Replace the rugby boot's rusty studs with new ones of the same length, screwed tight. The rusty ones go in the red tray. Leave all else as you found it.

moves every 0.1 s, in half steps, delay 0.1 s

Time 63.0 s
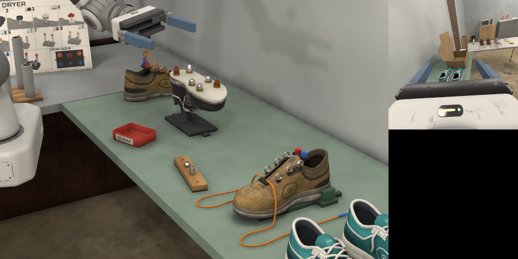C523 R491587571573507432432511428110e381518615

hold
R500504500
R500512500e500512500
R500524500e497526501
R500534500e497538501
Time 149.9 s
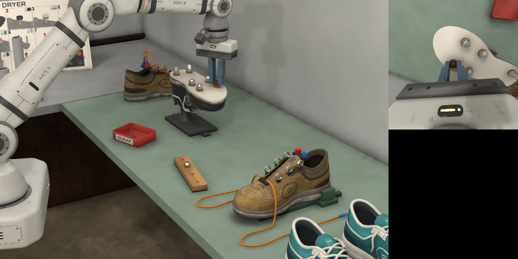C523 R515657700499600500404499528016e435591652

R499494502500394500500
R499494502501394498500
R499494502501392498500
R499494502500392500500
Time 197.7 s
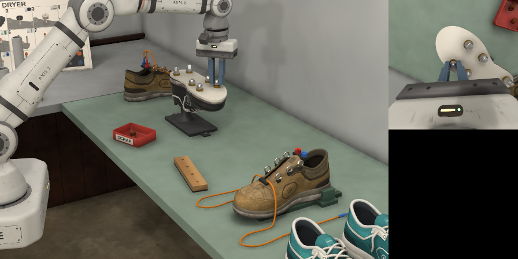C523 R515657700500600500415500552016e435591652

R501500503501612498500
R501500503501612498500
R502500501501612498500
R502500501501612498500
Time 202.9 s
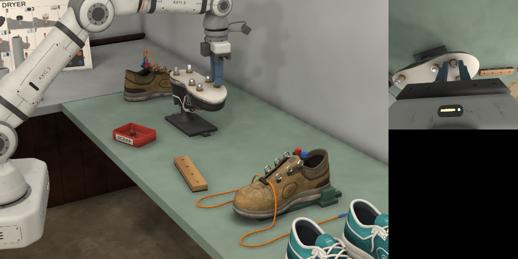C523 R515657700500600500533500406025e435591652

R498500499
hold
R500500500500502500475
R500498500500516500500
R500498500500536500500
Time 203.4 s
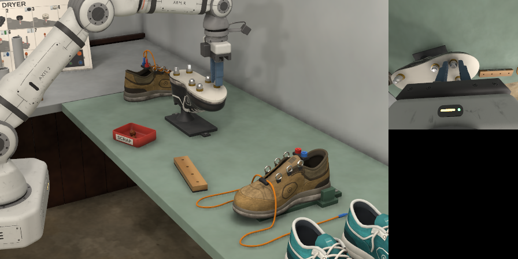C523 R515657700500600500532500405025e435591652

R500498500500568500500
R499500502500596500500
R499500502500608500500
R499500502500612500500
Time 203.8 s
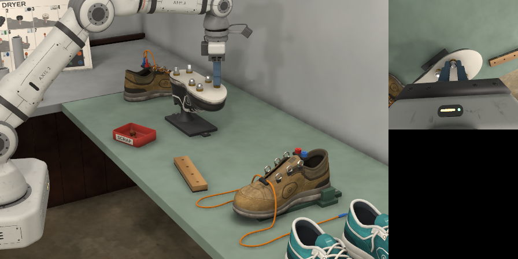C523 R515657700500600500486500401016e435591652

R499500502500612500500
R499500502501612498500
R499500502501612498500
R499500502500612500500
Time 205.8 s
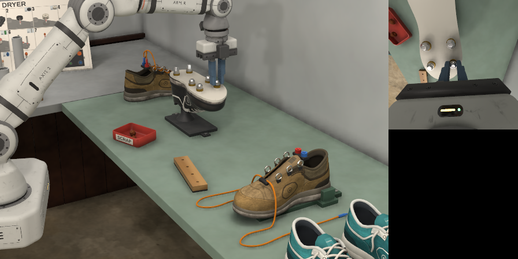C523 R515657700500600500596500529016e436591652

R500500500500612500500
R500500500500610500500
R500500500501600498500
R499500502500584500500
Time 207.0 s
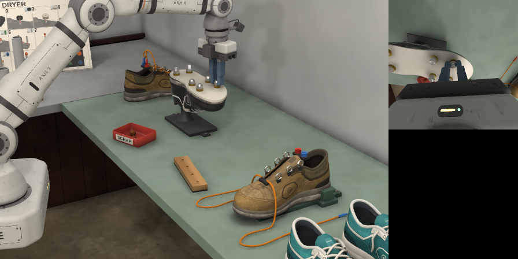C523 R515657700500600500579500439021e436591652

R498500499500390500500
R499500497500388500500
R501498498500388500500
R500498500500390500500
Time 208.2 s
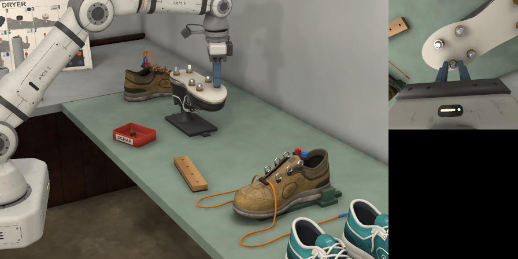C523 R515657700500600500474500597025e435591652

R500500500498388499500
R500498500500390500500
R500500500500390500500
R498500499500388500500
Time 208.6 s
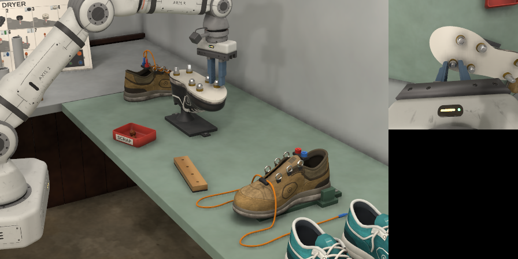C523 R515657700500600500411500546025e435591652

R497500501498388499500
R500498500498388499500
R500498500500388500500
R500500500500390500500
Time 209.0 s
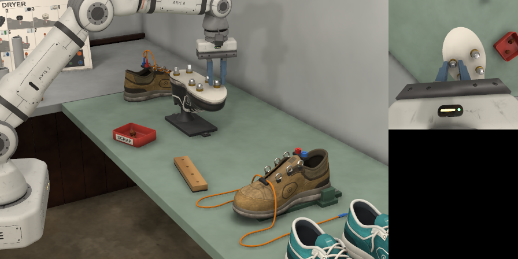C523 R515657700500600500403500474025e435591652

R500500500500390500500
R500500500500388500500
R500500500500388500500
R500500500498390499500
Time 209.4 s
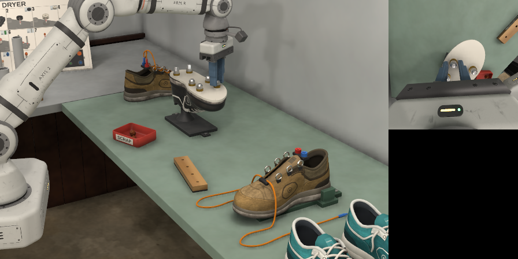C523 R515657700500600500464500407025e435591652

R500500500498400499500
R498500499500416500500
R498498499500450500500
R500498500500482500500
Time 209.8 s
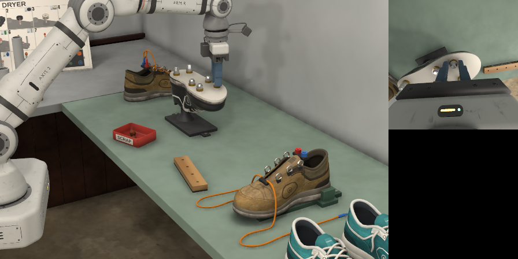C523 R515657700500600500531500405025e435591652

hold
hold
R500498500500518500475
R500498500500538500500
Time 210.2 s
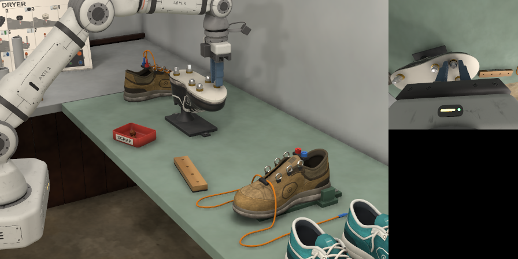C523 R515657700500600500534500406025e435591652

R501498498500568500500
R498500499500596500500
R500500500500608500500
R500500500500612500500
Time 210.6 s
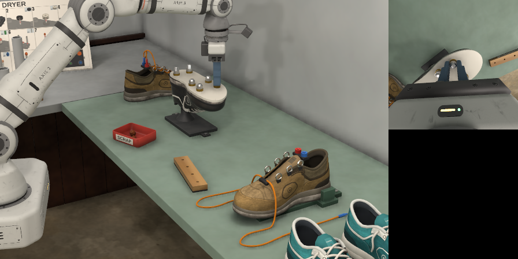C523 R515657700500600500476500403016e436591652

R500500500501612498500
R499500502501612498500
R499500502500612500500
R499500502502610501500
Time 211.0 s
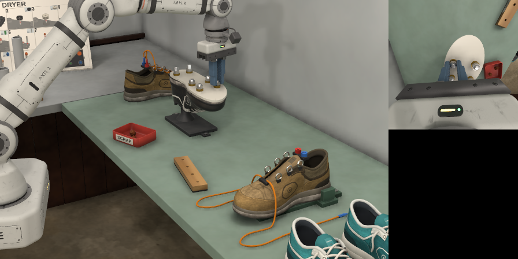C523 R515657700500600500417500444016e435591652

R499500502501610498500
R499500502500612500500
R499500502500612500500
R500500500501612498500
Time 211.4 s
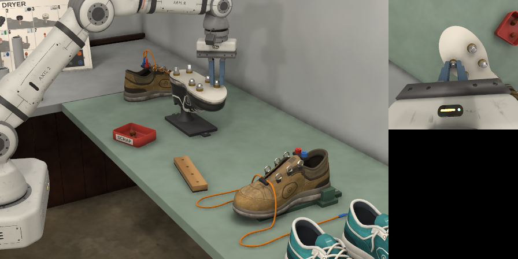C523 R515657700500600499406500534016e435591652

R500500500503610499500
R500500500501610498500
R500500500500612500500
R500500500500612500500
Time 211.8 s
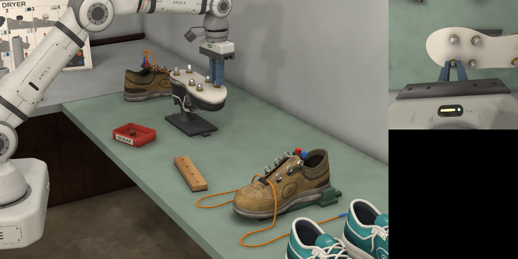C523 R515657700500600500462500592016e435591652

R500500500500612500500
R500500500500612500500
R500500500500612500500
R500500500501610498500
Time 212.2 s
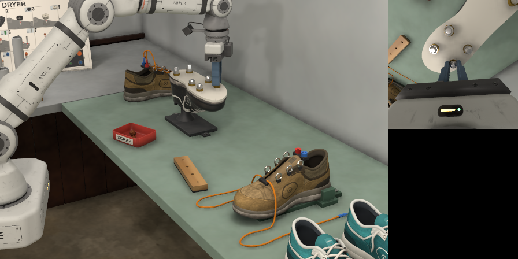C523 R515657700500600500543501590016e435591652

R500500500501610498500
R500500500500612500500
R500500500500612500500
R500500500501612498500
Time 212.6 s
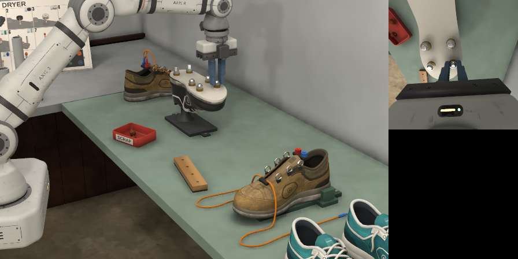C523 R515657700500600499596501529016e436591652

R500500500501612498500
R500500500501610498500
R500500500500600500500
R500500500500584500500
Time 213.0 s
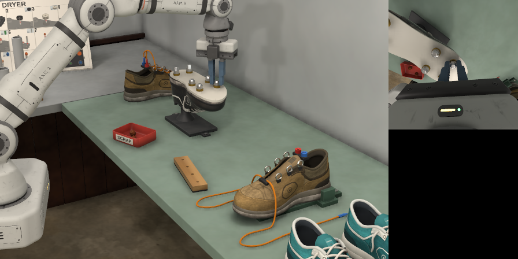C523 R515657700500600500586500449016e436591652

R498500499501550498500
R498500499500518500500
hold
R498500499500500500500
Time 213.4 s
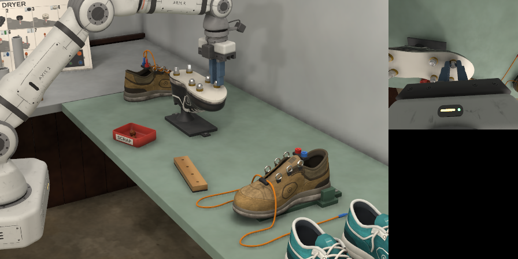C523 R515657700500600500566500425016e435591652

hold
hold
R498500499500484500510
R498500499500462500509
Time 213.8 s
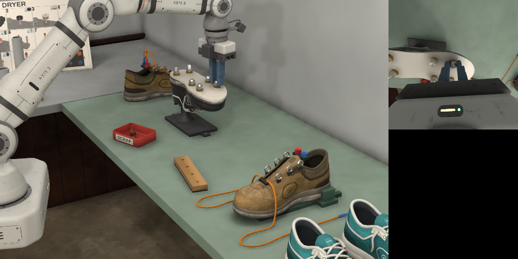C523 R515657700500600500567500426016e435591652

R500500500500432500500
R500500500500408500500
R500500500500396500500
R500498500500394500500
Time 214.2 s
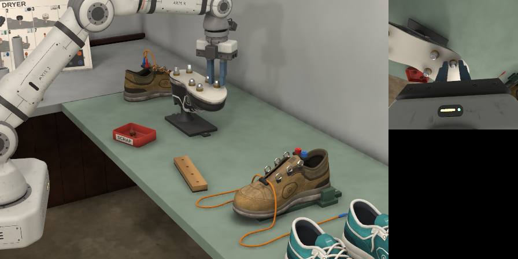C523 R515657700500600500596500472025e435591652

R500498500498394499500
R500500500498394499500
R500500500500394500500
R500500500499394502500
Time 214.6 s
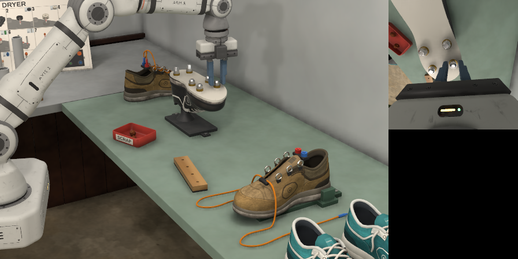C523 R515657700500600500587500550025e435591652

R500500500499394502500
R499500502500394500500
R498498499500394500500
R498498499500392500500
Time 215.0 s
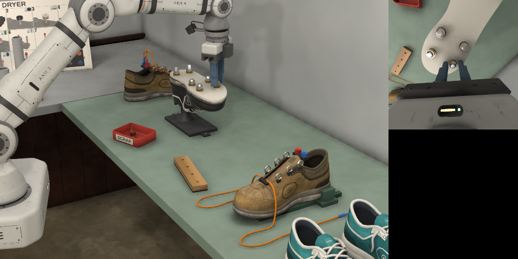C523 R515657700500600500535500594025e436591652

R500500500500392500500
R500500500500394500500
R500500500500394500500
R500500500500396500500
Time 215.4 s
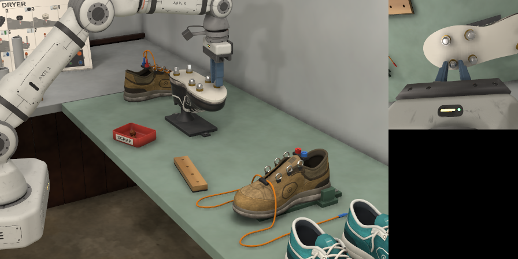C523 R515657700500600500448500585025e435591652

R500500500500404500500
R500500500498418499500
R500500500498452499500
R500498500500484500500
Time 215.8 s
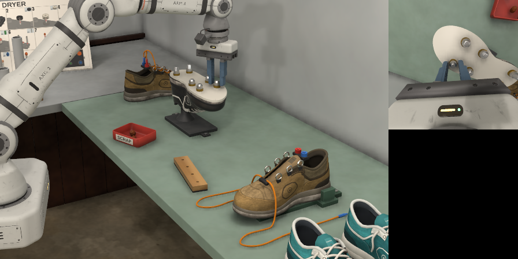C523 R515657700500600500408500540025e435591652

hold
R498500499500500500500
hold
hold
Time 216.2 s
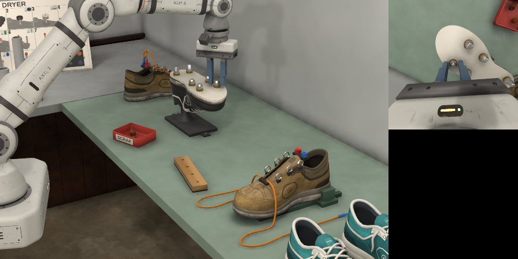C523 R515657700500600500406500533025e435591652

R500498500500514500475
R500498500500532500500
R500498500500560500500
R500498500500584500500
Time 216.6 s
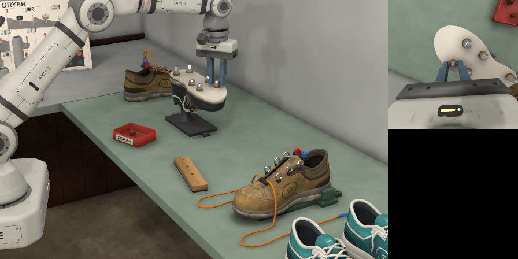C523 R515657700500600500413500548017e435591652

R500498500500594500500
R500498500500596500500
R500498500501596498500
R500498500501596498500
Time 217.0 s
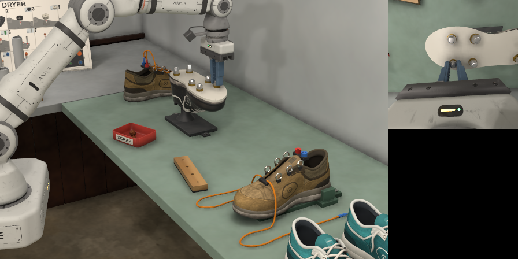C523 R515657700500600500465500593016e435591652

R500498500500596500500
R500498500502596501500
R500498500501596498500
R500498500500596500500
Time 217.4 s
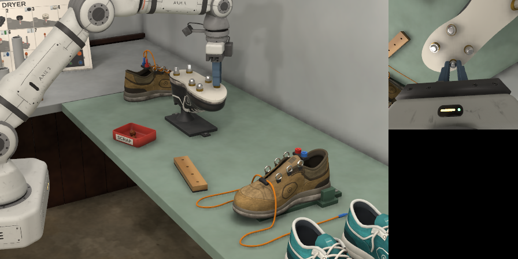C523 R515657700500600500535500594016e435591652

R499498502500594500500
R499498502501594498500
R499498502501586498500
R499498502500574500500
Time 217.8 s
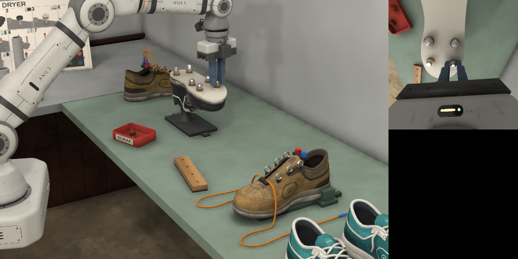C523 R515657700500600500587500549016e435591652

R499498502500544500500
R500498500501516498500
R500498500
hold
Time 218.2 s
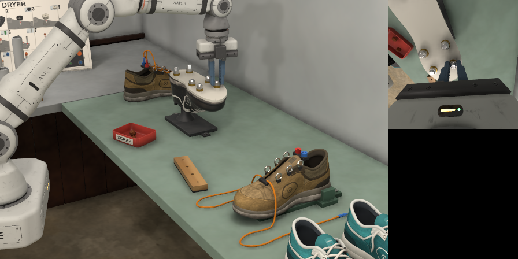C523 R515657700500600500597500524016e435591652

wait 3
R500496500
hold
hold
R500496500500526500500
R500496500500550500500
R500496500500560500500
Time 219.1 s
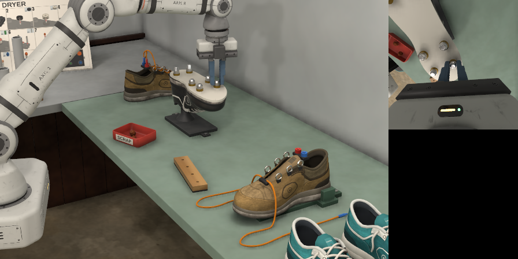C523 R515657700500600500599500512016e435591652

R500496500501560498500
R500498500501560498500
R498498499500556500500
R498498499500536500500
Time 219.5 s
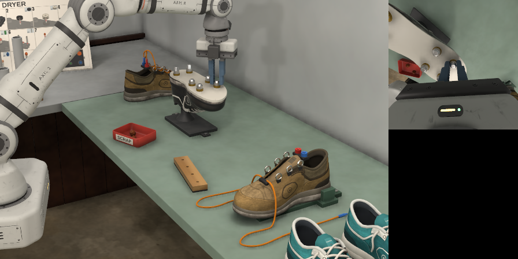C523 R515657700500600500595500469016e435591652

hold
hold
R500498500500500500524
hold
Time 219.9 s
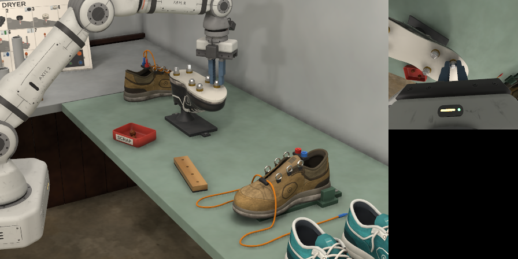C523 R515657700500600500591500459017e435591652

hold
hold
hold
hold
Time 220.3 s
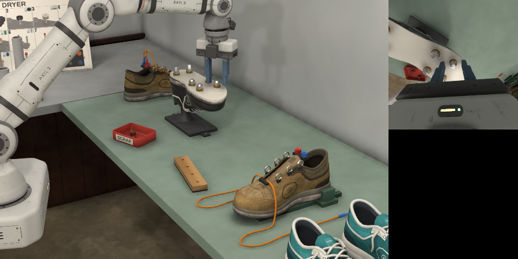C523 R515657700500600500591500459040e435591652

R498496499
R498482499
R498462499
R495444497503500495500
R488434493506500490500
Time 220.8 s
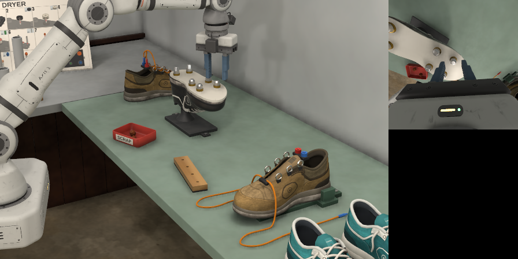C523 R515650700501600501591499459040e434589651

R476438485512500481500
R468454480517500473500
R462462479519500469500
R462464479519500469500
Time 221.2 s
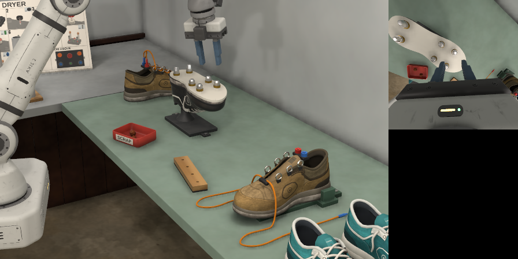C523 R508638696519597512590487458040e417574641

R463468480516500470500
R466468479515500472500
R471474482514500478500
R480482487511500483500
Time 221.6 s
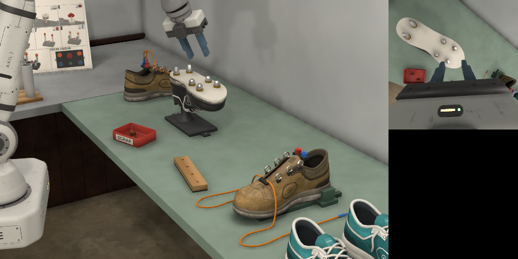C523 R501632692539589523586474456040e399565631

R490490494
R497496498501500498500
hold
hold
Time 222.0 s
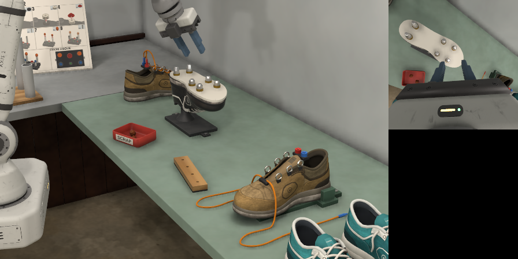C523 R500631691542587525585472455040e396564629

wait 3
R499502502
hold
R500500500
hold
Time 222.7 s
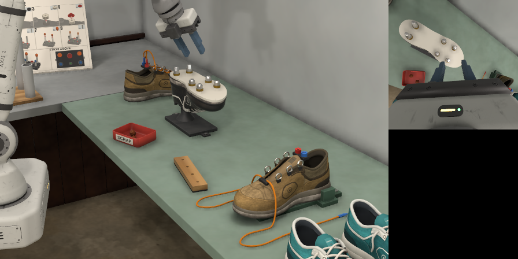C523 R500631691542587525585472455040e396564629

hold
hold
hold
R500500500
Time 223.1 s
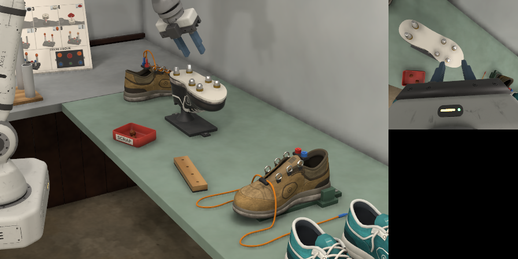C523 R500631691542587525585472455040e396564629

hold
hold
hold
hold
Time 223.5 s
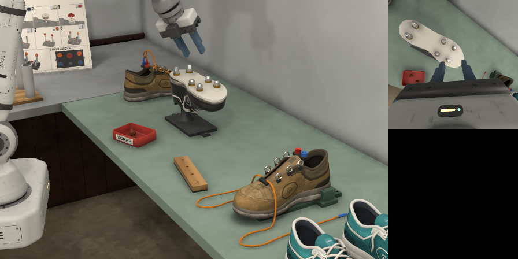C523 R500631691542587525585472455040e396564629

done
